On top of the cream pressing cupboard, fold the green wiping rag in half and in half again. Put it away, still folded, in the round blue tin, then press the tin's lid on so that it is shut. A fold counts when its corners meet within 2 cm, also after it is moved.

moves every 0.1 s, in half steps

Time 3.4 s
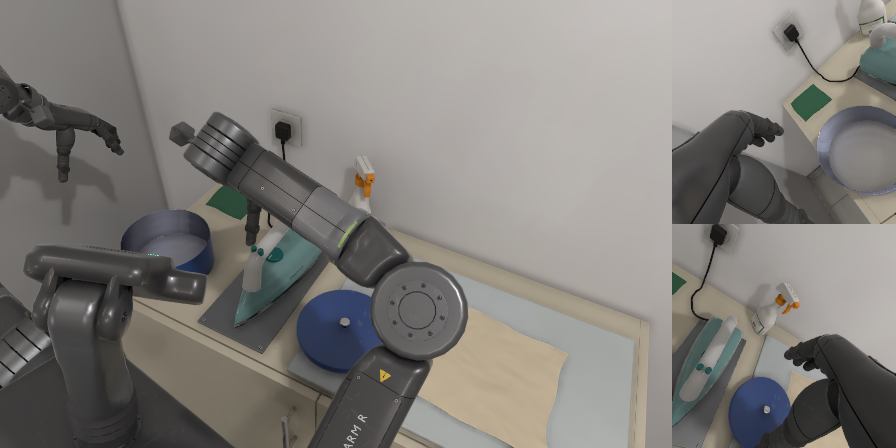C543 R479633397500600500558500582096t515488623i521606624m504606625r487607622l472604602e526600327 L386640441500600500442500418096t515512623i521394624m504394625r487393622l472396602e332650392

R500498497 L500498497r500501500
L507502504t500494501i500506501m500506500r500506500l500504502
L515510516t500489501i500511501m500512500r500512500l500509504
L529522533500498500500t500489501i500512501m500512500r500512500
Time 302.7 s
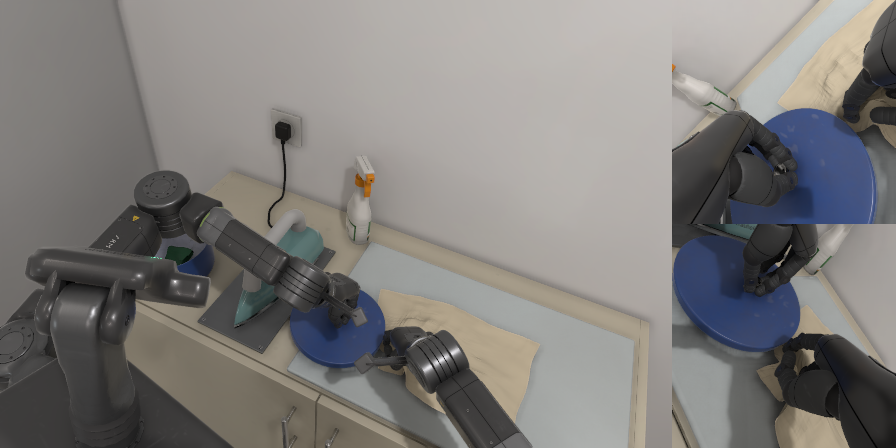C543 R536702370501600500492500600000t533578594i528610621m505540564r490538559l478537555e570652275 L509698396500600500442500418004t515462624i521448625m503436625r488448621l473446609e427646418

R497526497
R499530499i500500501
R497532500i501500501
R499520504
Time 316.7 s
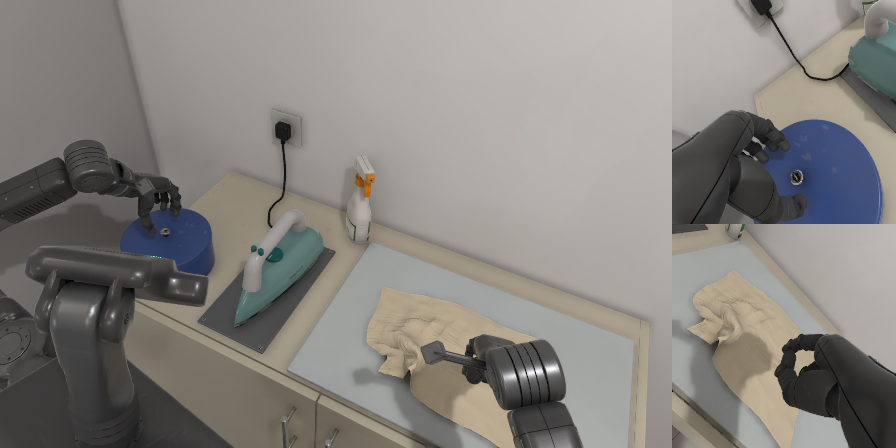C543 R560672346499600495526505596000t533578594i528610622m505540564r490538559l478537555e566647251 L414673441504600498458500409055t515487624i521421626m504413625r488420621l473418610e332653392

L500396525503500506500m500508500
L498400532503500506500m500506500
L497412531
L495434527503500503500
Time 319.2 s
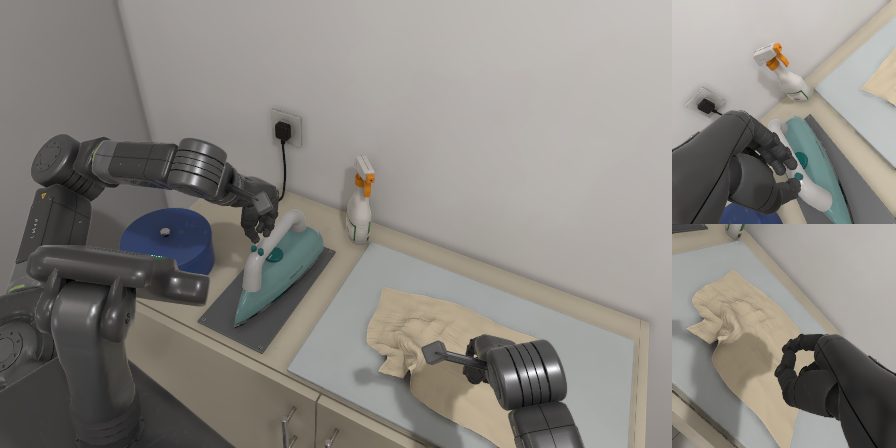C543 R560672346499600495526505596000t533578594i528610622m505540564r490538559l478537555e565647251 L473652407500600500445500416007t515469624i521448625m504446625r488442622l472434610e392628419

R510508502 L597520434500508500500t500495500m500504500r500505500l500506500
R520518503501502499500 L596528438501510499500t500495500r500505500l500506500
R531530506501504499500 L593540441500514497500t500495500l500506500e595502486
R535536508504506499500 L590548444499514499500t500495500l500506500
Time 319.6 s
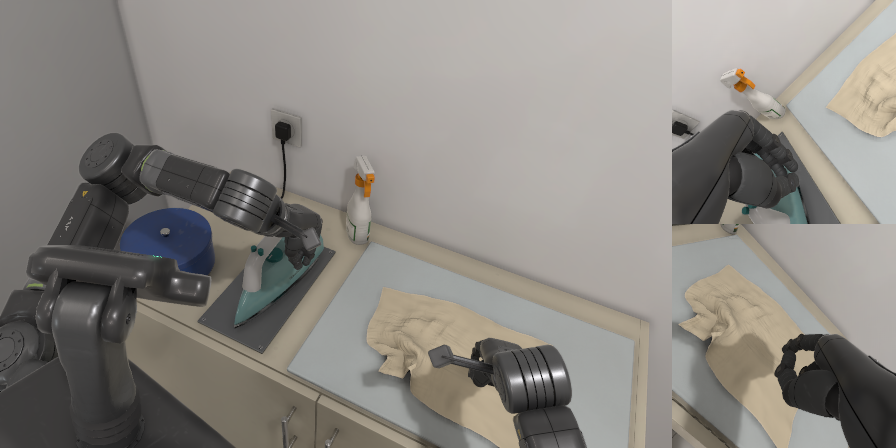C543 R564676346499600495527505596000t533578594i528610622m505540564r490538559l478537555e565648250 L492658395499600501440500420000t515463624i521449625m504449625r487448622l472442610e413627418

R539538509504506499500 L587556446499514499500t500495500l500505499
R538536508504506499500 L587560449499516499500t500498499
R538538508504506499500 L586564451500516497500t500493498i499504499m500502500
R535540508504506499500 L584564452501516499500t501486494i499509497m500504498e580530473
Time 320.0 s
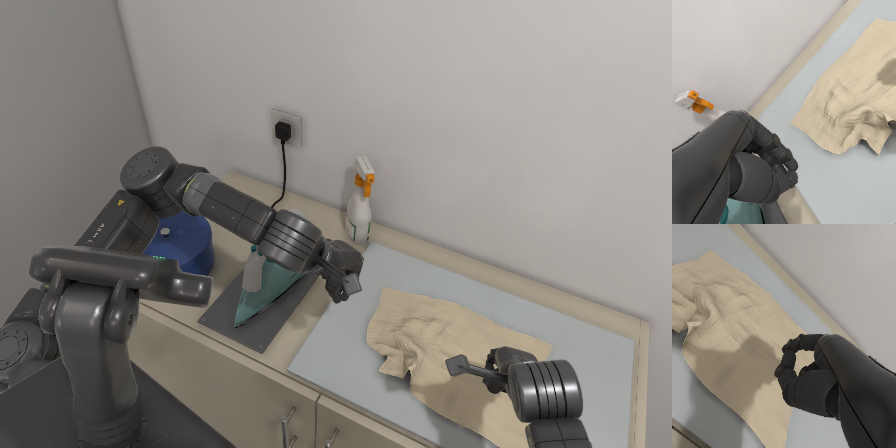C543 R572683348499600498531502595000t533578594i528610622m505540564r490538559l478537555e565650249 L510669386499600500432500426000t515460624i521449625m504450625r488449622l472447609e429631414

R532544508503506497500 L583566451501514499500t502478491i498513495m500506497e576526469
R528546509503506497500 L581566452499514499500t502486495i499508497m500503498
R524550507 L574576456499514499500t501497499i500504499m500501500
R518552507 L561584463500512497500t501500500i501503499m500499500
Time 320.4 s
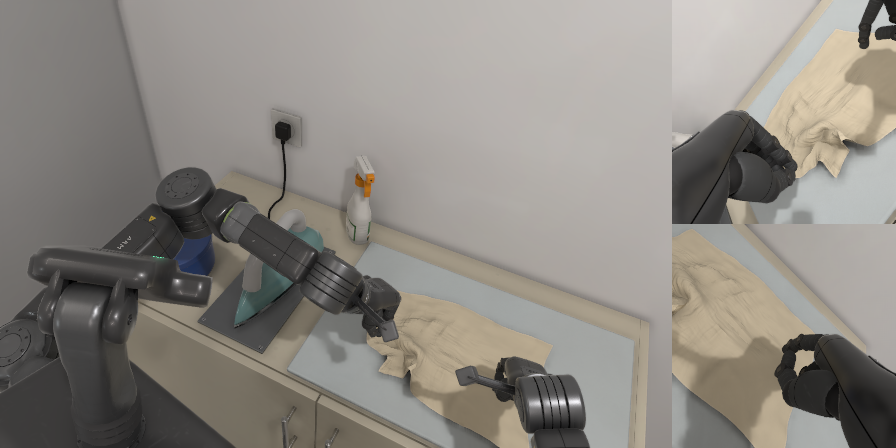C543 R578693350500600499535500594000t533578594i528610622m505540564r490538559l478537555e565652249 L525683376499600500426499433000t514457623i521449626m504451625r488449622l472447609e443638408

R511544506 L543584472501508499500i500503499
R504534504 L527574482i500502499
R501524501 L514556492m500501500
R500520500 L504540496
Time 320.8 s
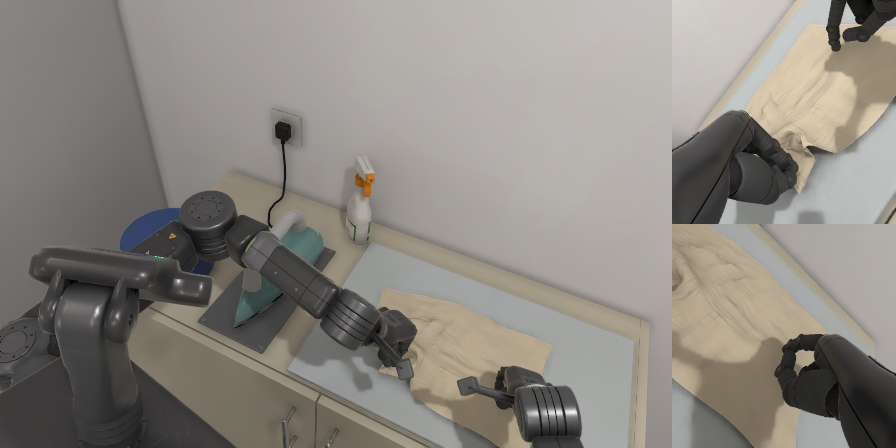C543 R580700351500600500535500594000t533578594i528610622m505540564r490538559l478537555e566654250 L532698372499600500423500436000t514460624i521451625m504450625r488449622l472447609e450646405

R500518500 L500528497e506512497
R497518500 L500524497i500499500
R499516501 L500522497
R499514501 L499520499e503528500
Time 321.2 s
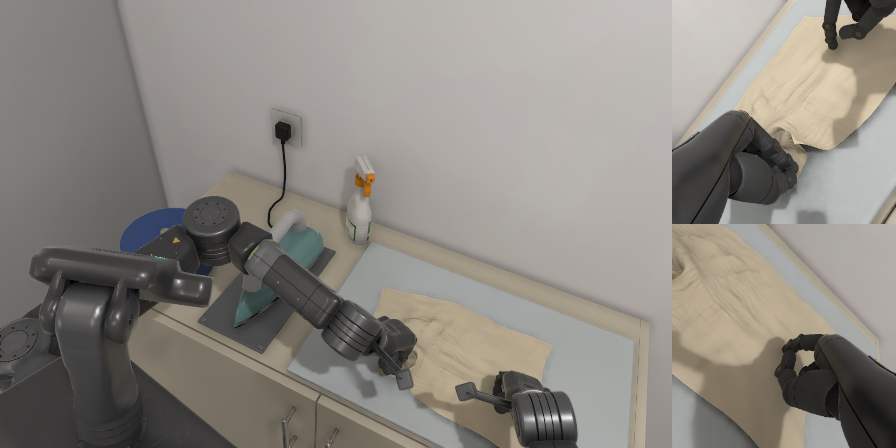C543 R581704351500600500535500594000t533578594i528610622m505540564r490538559l478537555e566655250 L533703372500600500423500436000t514460624i521451625m504451625r488449622l472447609e450649404

R500508500 L496512499t501492497i500502499m500503499r500504500l500504500e503532500
R501502499 L493504498t502484494i499507497m501505498e499528501
R507502496 L489504497t503477490i499511495m501506497
R513502496499500501500 L485504495
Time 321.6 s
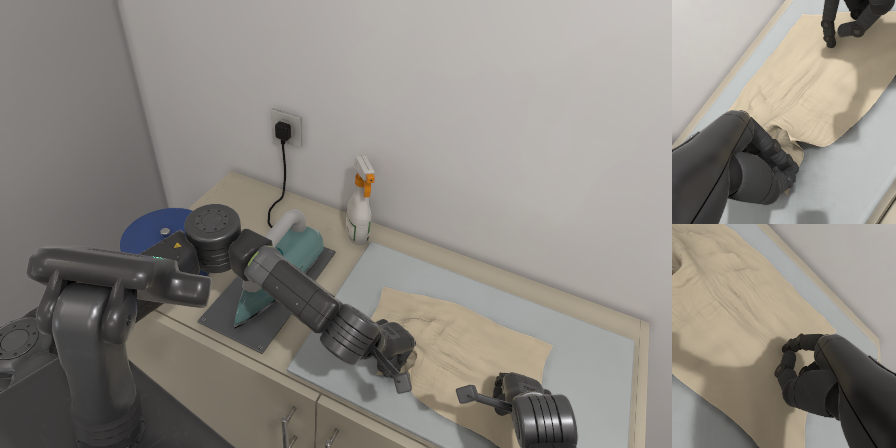C543 R581705351501600500534499594000t533578594i529610621m505540564r490538559l478537555e566655250 L533704371500600500423500436000t513458623i522453625m505452624r487453622l472451609e450653405

R516502493 L480502494t504479491
R517500492 L478502491
R517500492 L476502490
R519500493 L476504490
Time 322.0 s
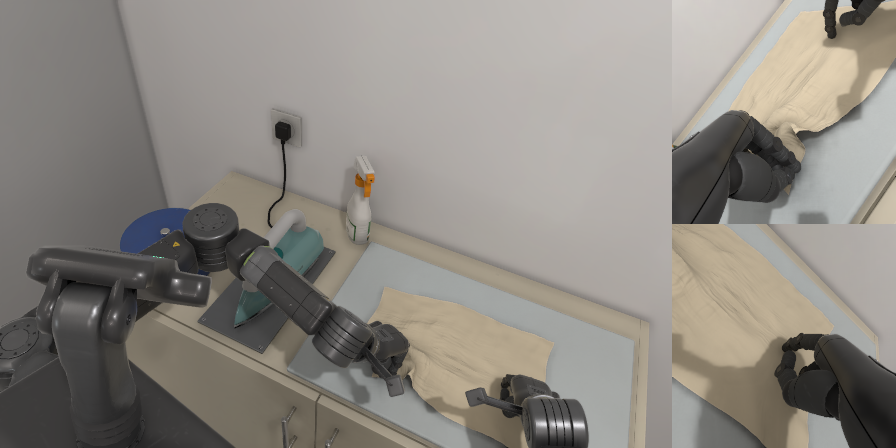C543 R584705350500600501534500594000t533578594i530611621m505540564r490538559l478537555e565655249 L529704370500600501423501436000t515455623i525452625m505451625r488453622l472451609e449653406

R517500492i498498501 L479504493t503482492
R516500493i498497501 L482504493
R511500495 L485504493
L486504494
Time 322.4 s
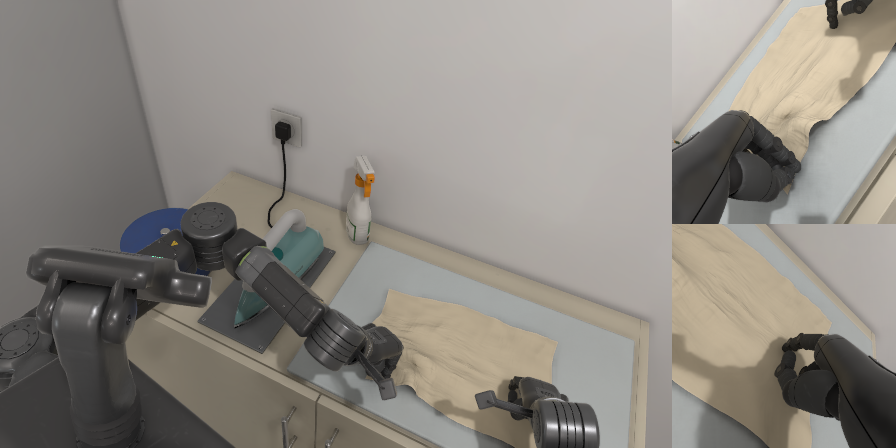C543 R588705349500600501534499594000t533578594i530611621m505540564r490538559l478537555e565655249 L527704369500600501424501436000t515454623i525452625m505451625r488453622l472451609e448653406

Ri498497501
R500500497
hold
hold
Ri498497502
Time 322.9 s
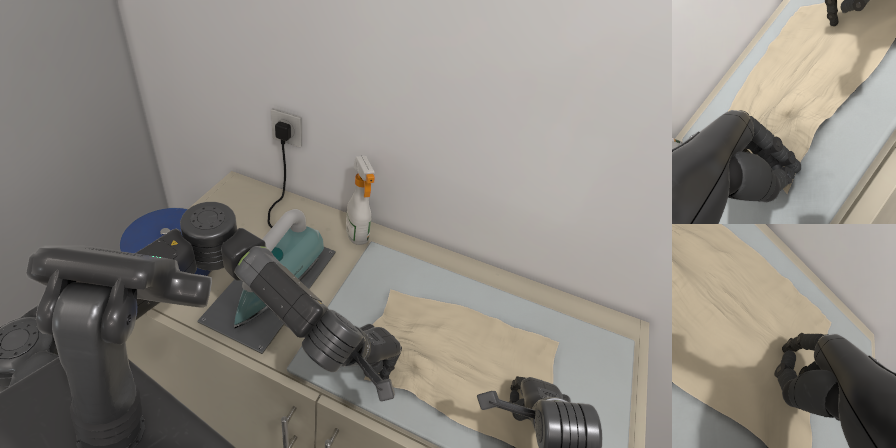C543 R588705349500600501534499594000t533578594i529610621m505540564r490538559l478537555e565655249 L526704369500600501423501436000t515454623i525452625m505451625r488453622l472451609e448653406

hold
hold
hold
Ri498497501
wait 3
Ri498497500
hold
hold
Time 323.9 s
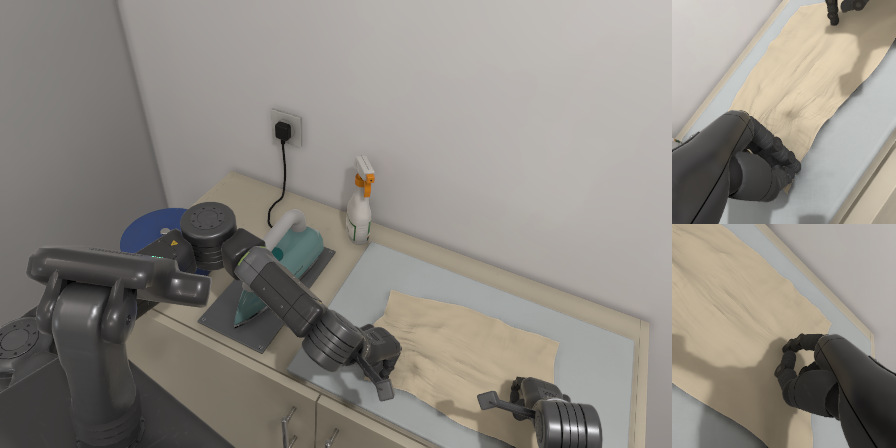C543 R588705349500600501534499594000t533578594i528610621m505540564r490538559l478537555e565655249 L526704369500600501423501436000t515454623i525452625m505451625r488453622l472451609e448653406

hold
hold
hold
Ri499497502
hold
hold
Ri500498501
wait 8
Ri500498500
hold
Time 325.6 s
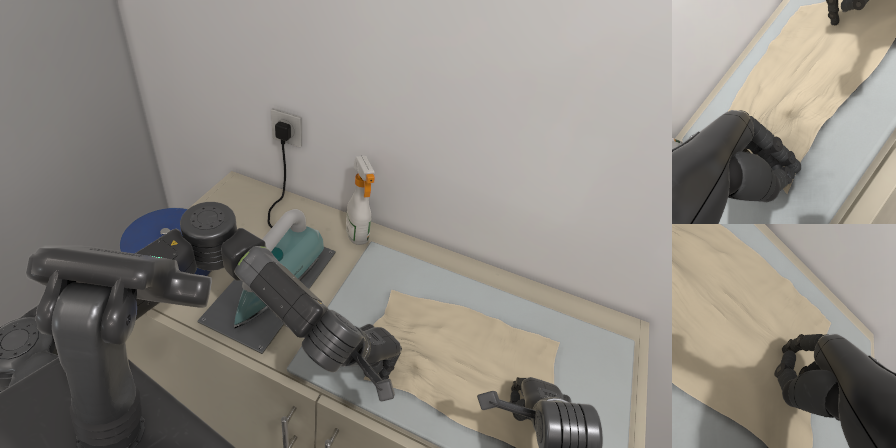C543 R588705349500600501534499594000t533578594i529609622m505540564r490538559l478537555e565655249 L526704369500600501423501436000t515454623i525452625m505451625r488453622l472451609e448653406

hold
Ri500498501
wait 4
Ri500499501
hold
L496502499
R496490499497502500500 L496490499t502491496i496504498m500499500r499494501l498494502
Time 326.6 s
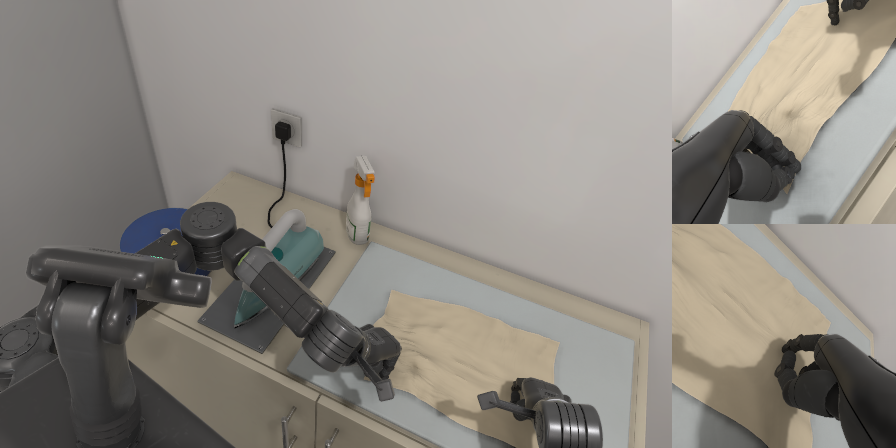C543 R588705349500600501535499594000t533578594i529610622m505540564r490538559l478537555e565655249 L526704369500600501424501436000t515454623i525452625m505451625r488453622l472451609e448653406

R496476499 L496472499500498500500t501514502i498488502m499482503r499483502l497480503
R494452500497506500500 L493442504500494500500t500532502i498468501m499473501r498468501l500467501
R492428497500508500500i500500499 L486418508500490500500t501531502i499467500m500473500r499470499l501472499e494450500
R485414495500512500500i500501499 L473406518500488500500t500525500i499476499m500484498r501480498l502483498
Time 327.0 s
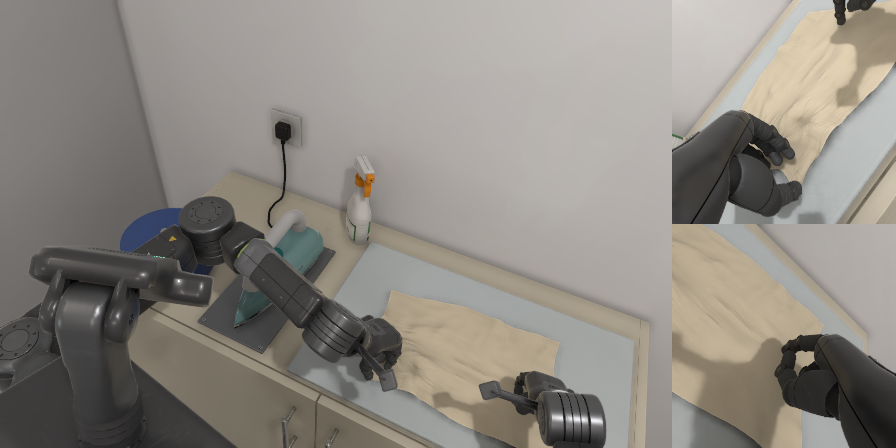C543 R588698349500600500538500593000t533578594i529609622m505540564r490538559l478537555e565654249 L525696369500600500426500433037t515479625i522426627m504427626r486425623l470421611e448649406

R479410490500512500500 L461408526500488500500i499490499m500489499r502490498l502492498
R471412487500512500500 L451414539500488500500
R466416485500512500500 L445422544500490500500
R462420484500510500500 L441428546500490500500t500501500e446458525
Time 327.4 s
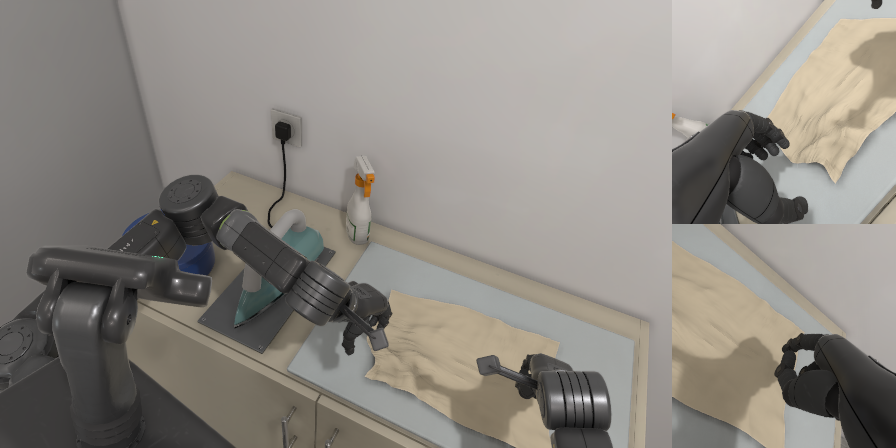C543 R583682346500600500545500589000t533578594i529610621m505540564r490538559l478537555e565651248 L517679376500600500431500428058t515490624i522416626m504416625r488415621l472414609e440640410

R462426484500510500500 L443432544500490500500e440440519
R466440485500508500500e499482501 L453444535500492500500e449446513
R475456488497506500500 L464458526500494500500e463466508
R486476494 L480478514e482486504
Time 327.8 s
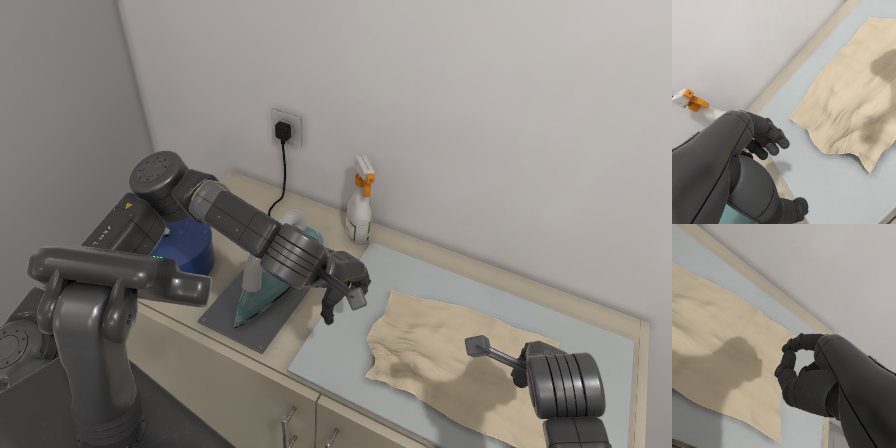C543 R577670344500600500550500587000t533578594i529610621m505540564r490538559l478537555e565648248 L508669383500600500435501424059t515491624i521416626m504416625r488415621l472414609e430631413

L490488507
R497498500500500500500
hold
hold
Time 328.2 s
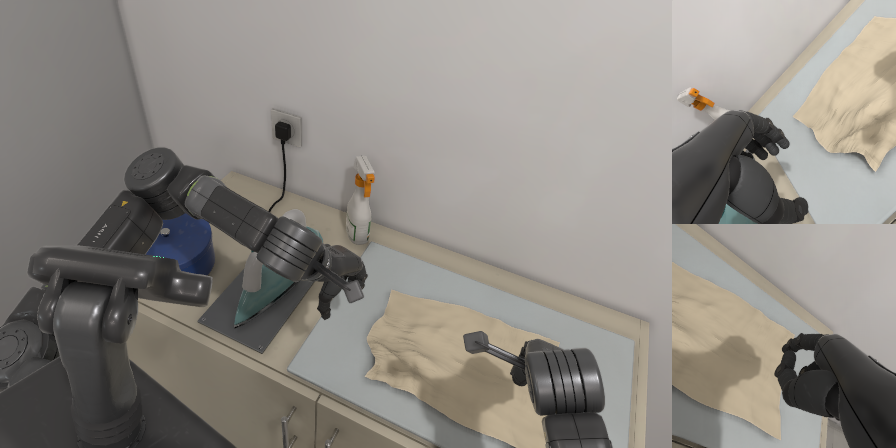C543 R577670343500600499550500586000t533578594i529610621m505540564r490538559l478537555e565647249 L507668383500600500435500424059t515491624i521416626m504416625r488415621l472414609e429630413

hold
hold
R497496500 L496500501
hold
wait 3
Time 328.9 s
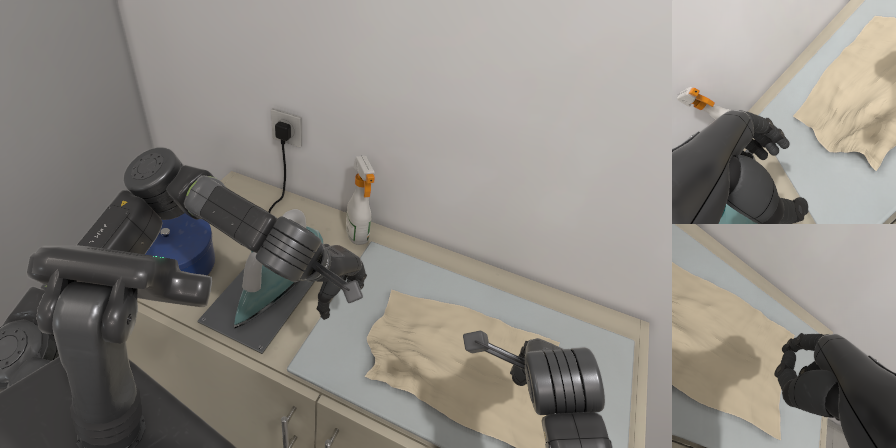C543 R577669344500600499550500586000t533578594i529610621m505540564r490538559l478537555e565647249 L507668384500600500435500424059t515491624i521416626m504416625r488415621l472414609e429630414

Rt500495506i499500501m500499502
Rt498478520i497499502m500497516r500495507l501499503
Rt492446531i494497502m500519548r499503536l501497522
Rt487430526i493496502m499549557r496539561l498515547
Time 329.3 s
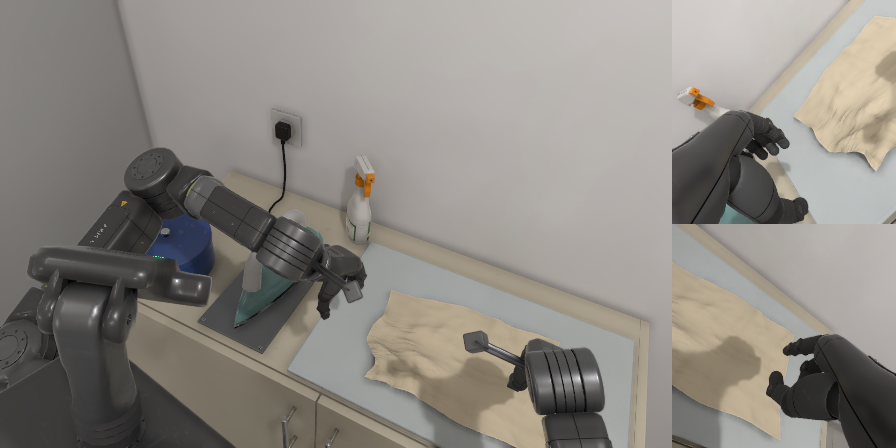C543 R577669344500600500550500586015t529546620i525608623m505543598r490533581l480533568e565647249 L507668384500600500435500424059t515491624i521416626m504416625r488415621l472414609e429630414

Rt486433511m499561543r497563553l493552548
Rt489459499i498498501m499550515r498565526l493566527
Rt494477495r500538503l496553502
Rt497490497m500512498r500516498l500520495
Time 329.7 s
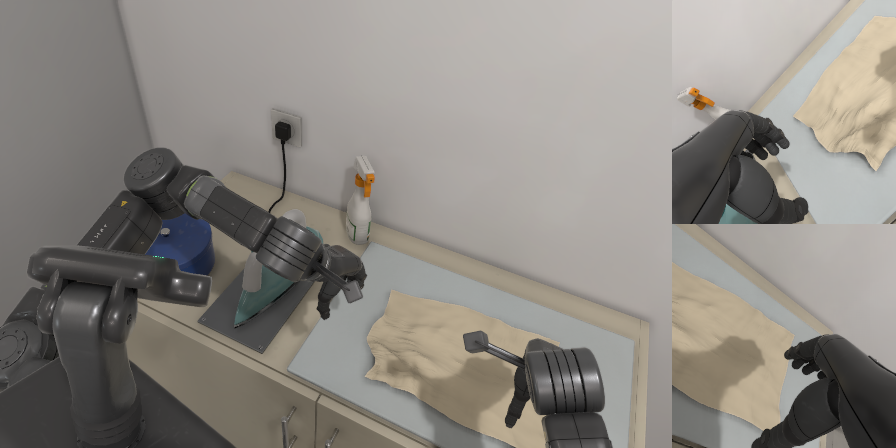C543 R577669344500600499550500586096t516491624i521606624m504602626r487602622l472599605e565647249 L507668384500600500435500424059t515491624i521416626m504416625r488415621l472414609e429630414

Rm500505499r500506499l500509495
Rm500503500
Rr500502500
Rl500500501
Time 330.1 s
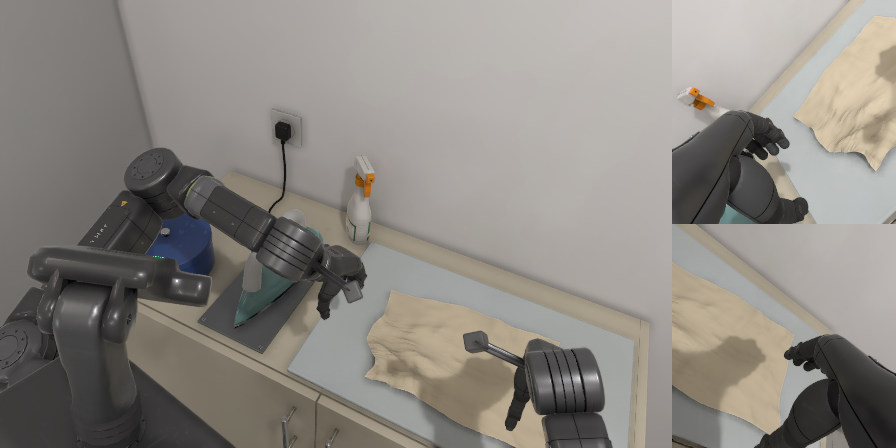C543 R577669344500600499550500586096t515488623i521606624m504607625r487607622l472604602e565647249 L507668384500600500435500424059t515491624i521416626m504416625r488415621l472414609e429630414

hold
Rl500499500
Rl500501499
hold
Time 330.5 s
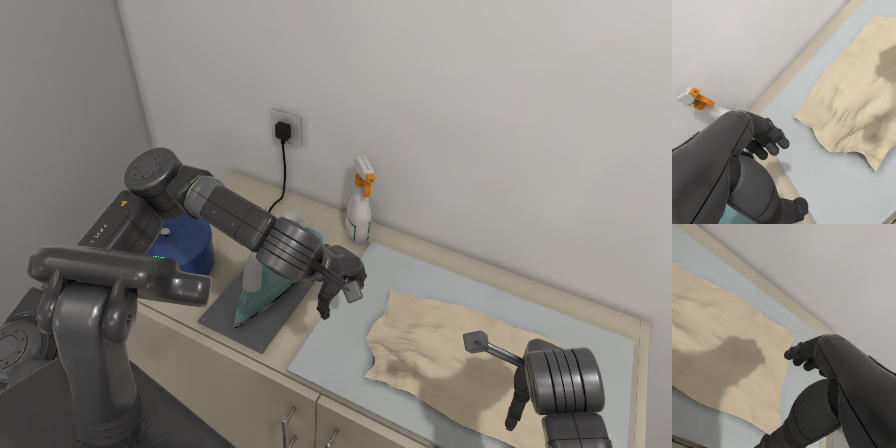C543 R577669344500600499550500586096t515488623i521606624m504607625r487607622l473601604e565647249 L507668384500600500435500424059t515491624i521416626m504416625r488415621l472414609e429630414

hold
hold
hold
hold
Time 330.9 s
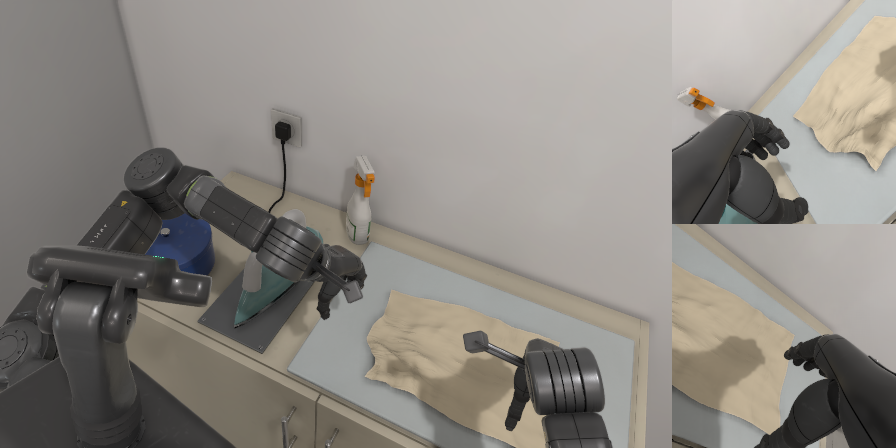C543 R577669344500600499550500586096t515488623i521606624m504607625r487607622l473601604e565647249 L507668384500600500435500424059t515491624i521416626m504416625r488415621l472414609e429630414

hold
hold
hold
hold
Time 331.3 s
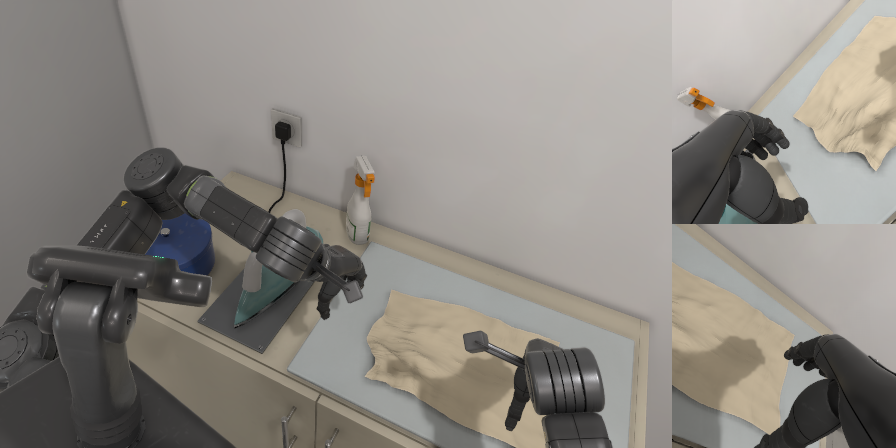C543 R577669344500600499550500586096t515488623i521606624m504607625r487607622l473601604e565647249 L507668384500600500435500424059t515491624i521416626m504416625r488415621l472414609e429630414

done
